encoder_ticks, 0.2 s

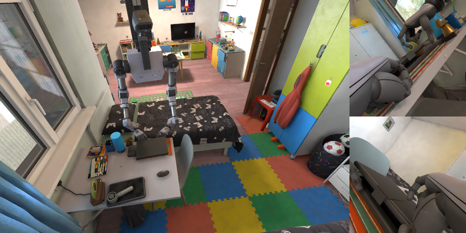R joints -27 8 80 122 -35 -129, 267 -139 59, 49 31 -82, 69 43 58, 29, tips 16 16 108, 24 76 109, 5 43 74, -11 40 67, -27 38 60. L joints -16 -2 52 117 -49 -148, 213 20 -7, 40 -41 -82, -58 58 -57, 0, tips 32 -78 95, 27 -113 120, 5 -40 64, -11 -38 59, -27 -36 55. Torso joints 738. Base. Camera 1396 -26 1178, -78 14 -61, 21 98 -5
1741,2139,2960,3435,1647,582,29,16,16,108,24,76,109,5,43,74,-11,40,67,-27,38,60,1865,2021,2639,3380,1495,364,0,32,-78,95,27,-113,120,5,-40,64,-11,-38,59,-27,-36,55,738,0,0,2048

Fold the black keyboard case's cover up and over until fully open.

1721,2140,3016,3401,1664,624,26,15,18,108,24,76,109,5,43,74,-11,40,67,-27,38,60,1864,2018,2645,3361,1520,376,0,32,-78,95,25,-91,126,5,-40,64,-11,-37,59,-26,-36,55,738,0,0,2048
